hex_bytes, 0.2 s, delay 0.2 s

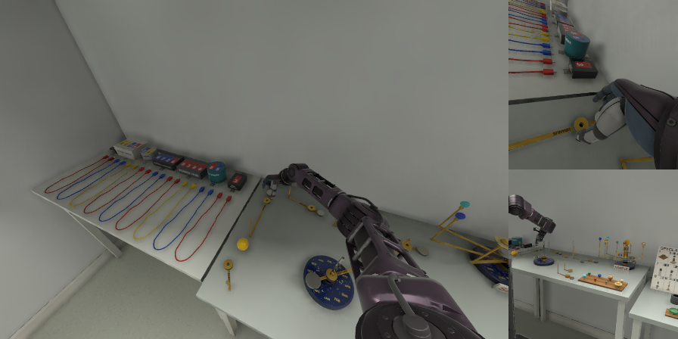R 58 568 542, -28 95 -14, -42 1 91, 40, tips 12 3 105, 12 75 106, 5 37 62, -9 34 56, -18 33 50. Base. Camera 636, 0 63 78, 100 0 0

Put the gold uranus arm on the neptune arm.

7F8802811800800800805800800800800800800800800800800800800800800800800800800
